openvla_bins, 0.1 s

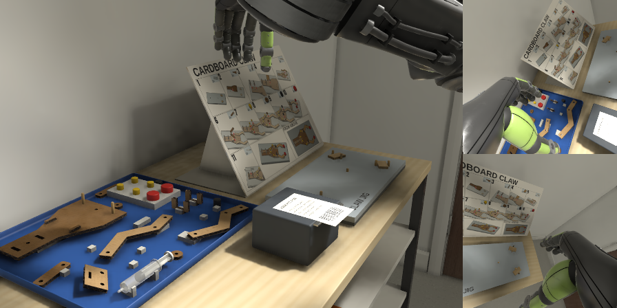R 328 -255 999, 0 94 33, -29 -32 90, 96, tips 15 -12 123, 21 106 124, 4 106 125, -13 107 122, -28 104 102. L 35 -150 800, 0 94 33, 31 31 -90, 82, tips 15 2 124, 21 -94 126, 4 -96 125, -12 -96 122, -28 -97 106. Base. Camera 450, 0 -94 -33

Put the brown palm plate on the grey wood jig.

128 128 128 128 128 128 255 128 128 128 128 128 128 128 128 128 128 128 128 128 128 128 112 137 131 128 121 127 196 128 131 128 128 125 128 128 123 128 128 127 128 128 128 128 128 128 128
